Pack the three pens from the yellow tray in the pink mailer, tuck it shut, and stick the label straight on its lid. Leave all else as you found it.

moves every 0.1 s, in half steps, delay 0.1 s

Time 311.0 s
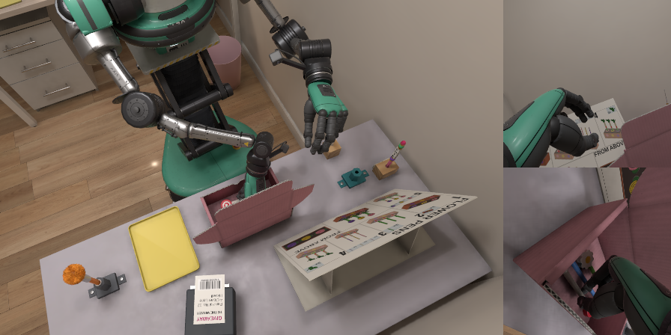C562 R484730347439579501541533415000t515534625i516553626m506544565r490542557l479541552e422670388 L528656349484574435466558574026t515474625i524432625m506433625r490460566l479461560e523684467

Rt500498500i500501500
Rt500499500i499504501
Rt501498499i499507501
Rt500495499i497518501m500499504r500498503l500498502
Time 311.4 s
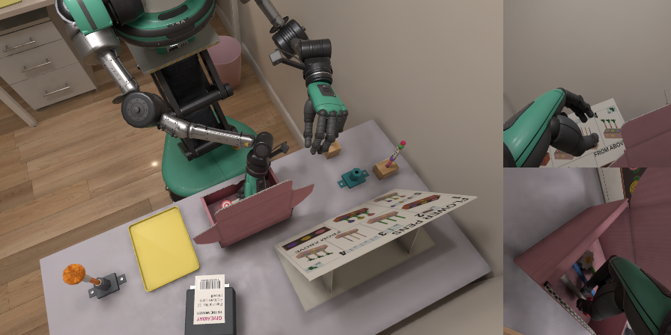C562 R484730347439579501541533415003t515530625i517551626m506544565r490542557l479541552e421670388 L528656349484574435466558574026t515474625i524432625m506433625r490460566l479461560e523684467

Rt500497500i498512500m500500506r500497504l500499505
Rt500501500i500506499m500500503r500499506l500499505
Rt500504500i500501499m500500502
Rt500504500i500500499m500500502r500501503l501499502
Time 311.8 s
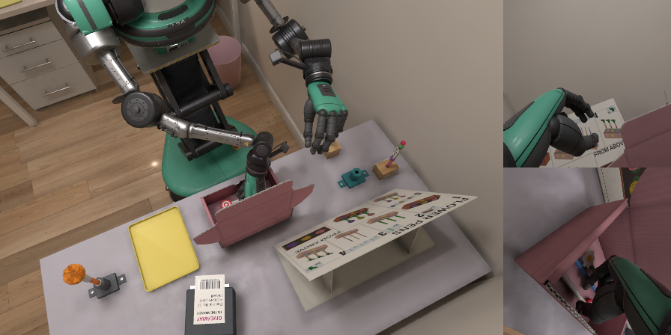C562 R484729347439579501541532415010t515528625i515562626m506544570r490540563l478539557e421670388 L528656349484574435466558574026t515474625i524432625m506433625r490460566l479461560e523684467

Rt500503500r500500502l501500502
Rm500500502r500500502
Rm500500502
Rm500500502
R498484499i500502501 L491498495
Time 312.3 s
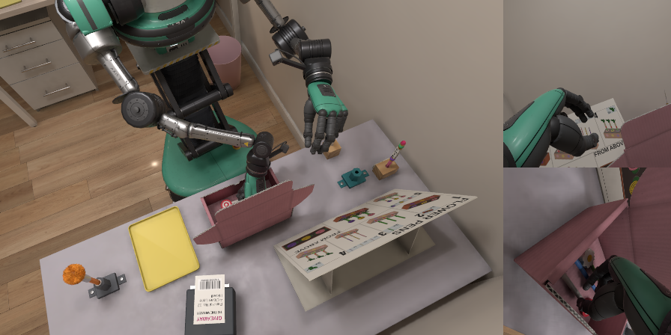C562 R484729347439579501541532415006t515532625i516561625m506544573r490540566l479539559e421670388 L528656349484574435466558574026t515474625i524432625m506433625r490460566l479461560e523684467

R498464499 L481498487502500501500
R501436496i500500501 L467496478
R503416492t500498500i500501500 L459494473504500501500
R493402483501504492500t500494500i500505500e478468467 L454494469
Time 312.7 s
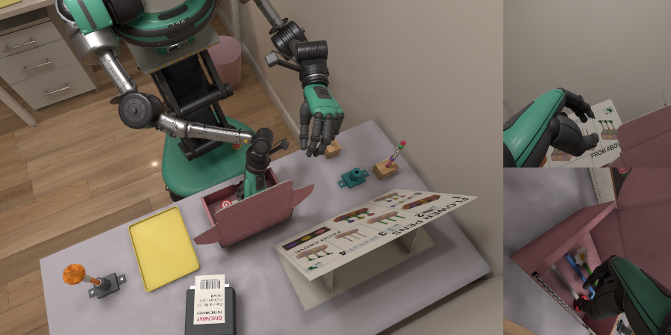C562 R484721347439579501541532415007t515532625i516563626m506544574r490540566l479539559e420667385 L523655346483575436466557575026t515474625i524432625m506433625r490460566l479461560e520683462

R475404474501508479500 L452494468504498501500
R444414467502518458500i499504500 L452496468e485488469
R415426466502526439500 L450494467504500501500e499478474
R397434462502532429500 L449494469e506474477
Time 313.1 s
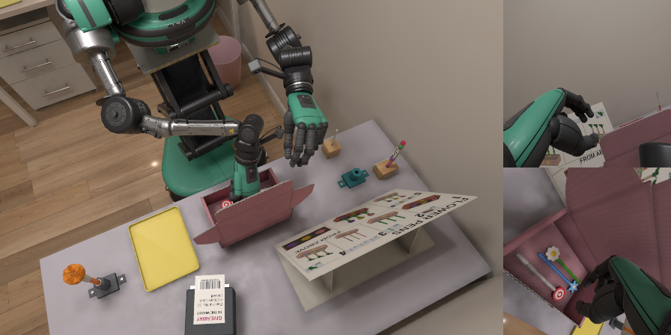C562 R478703342457590506540525412015t515526625i515568626m506544574r490540566l479539559e401667376 L514654339483576437465555576026t515474625i524432625m506433625r490460566l479461560e518680456

R396438457503532427500 L451492470503500503500e507472475
R404442447504530429500 L453494471e505470474
R413444435503530431500 L456494469504500501500e503468473
R424446422502528433500 L458496470504500501500e501468473
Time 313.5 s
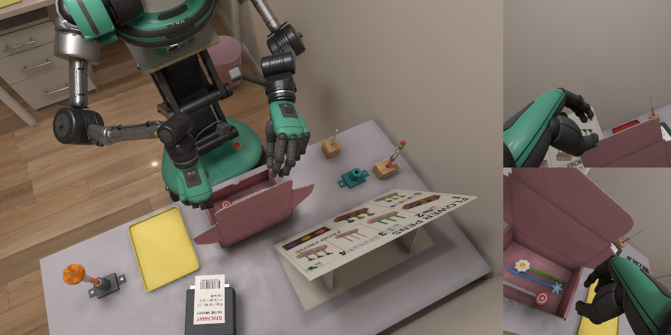C562 R460690333509599512529508405015t515526625i515568626m506544574r490540566l479539559e369672378 L504653333482577439464552577026t515474625i524432625m506433625r490460566l479461560e519674451

R432450410502528435500 L459500473e502470475
R440452400502528435500 L467506478502500501500e503478484
R445456398502528435500 L478512484e501486490
R455468410501524443500 L488520492e506492500
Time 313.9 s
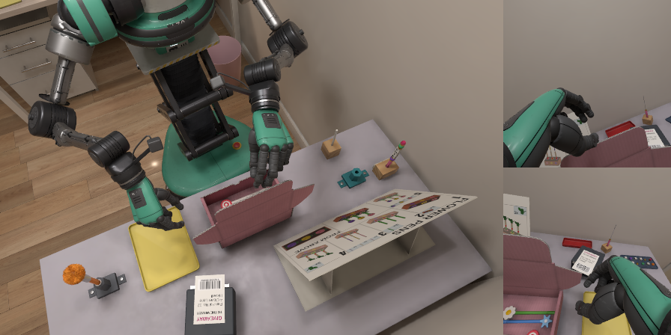C562 R448679314555583507512501401015t515526625i515568626m506544574r490540566l479539559e356674384 L497654328482578441463551578026t515474625i524432625m506433625r490460566l479461560e519669447

R472482429500520453500 L497526497e508498507
R496500463500512470500 L502526501
R515516493500506487500 L502522501
R517516506 L500512500
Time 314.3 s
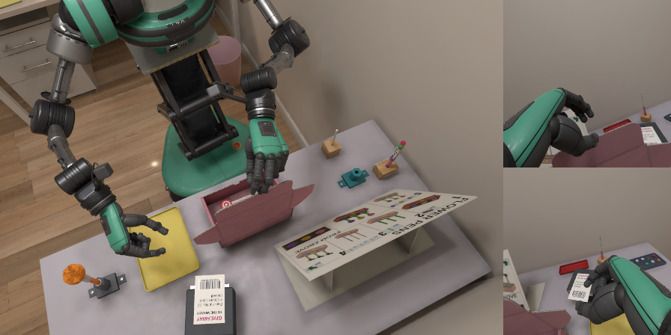C562 R445676302577564501501500400015t515526625i515568626m506544574r490540566l479539559e356678387 L496659327482578441464551578026t515474625i524432625m506433625r490460566l479461560e520670448

R509508505
hold
hold
L499498502
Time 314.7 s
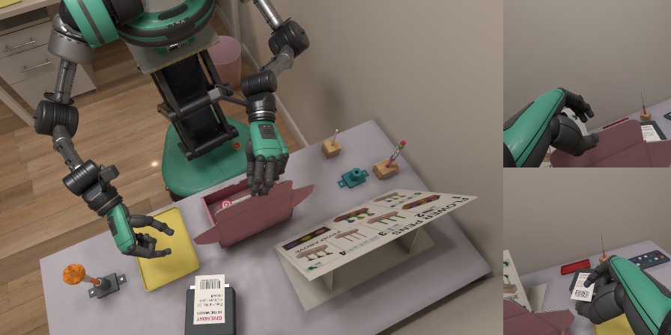C562 R447677302577564500500500400015t515526625i515568626m506544574r490540566l479539559e357678387 L496660327482578441464551578026t515474625i524432625m506433625r490460566l479461560e520670448

Rt500497501i500504501m500500503
Rt500487502i500515502m499502518
Rt500474501i503526501m498520540
Rt500468498i506529498m498549545
Rt500475496i506521497m500558530
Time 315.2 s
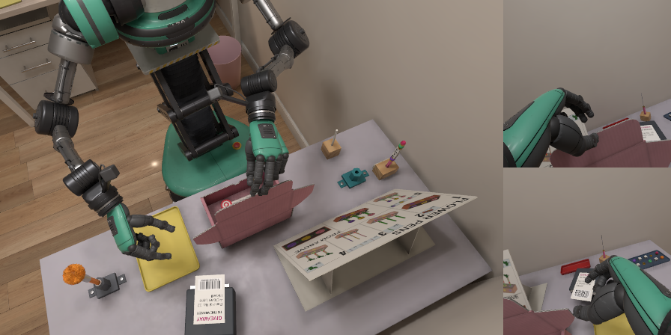C562 R447677302577564500500500400049t515507627i516589628m505553606r490540566l479539559e357678387 L496660327482578441464551578026t515474625i524432625m506433625r490460566l479461560e520670448

Ri506512497m502537510
Rm502519500
hold
hold
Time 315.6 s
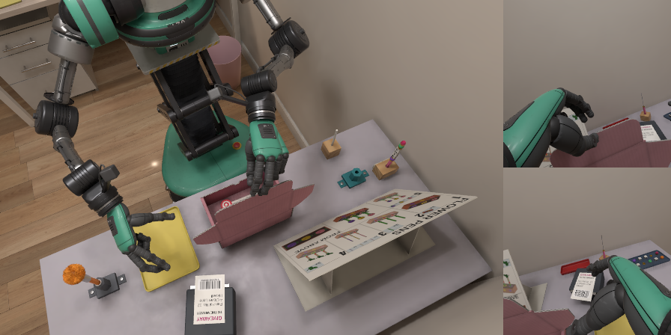C562 R447677302577564500500500400096t515488623i523603625m506602626r490540566l479539559e357678387 L496660327482578441464551578026t515474625i524432625m506433625r490460566l479461560e520670448

hold
hold
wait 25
L498510499
L499522497t500498500i500503500m500502500
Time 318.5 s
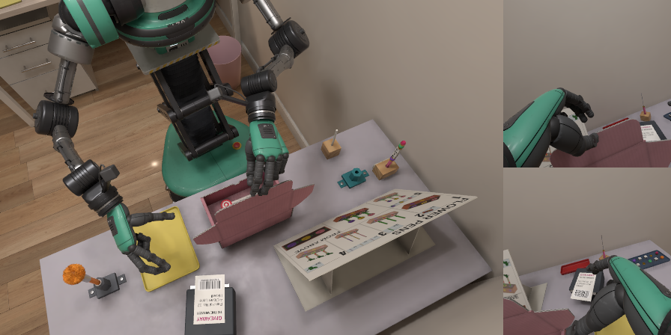C562 R447677302577564500500500400096t515488623i523603625m506606625r490540566l479539559e357678387 L495661327482578441464551578026t515474625i524432625m506433625r490460566l479461560e520671449

L499532497t500495499i500502499m500502499l500500499
L501532498t500497500i500502500m500502500
L500526500t500495500i500504500m500505500
L500520500
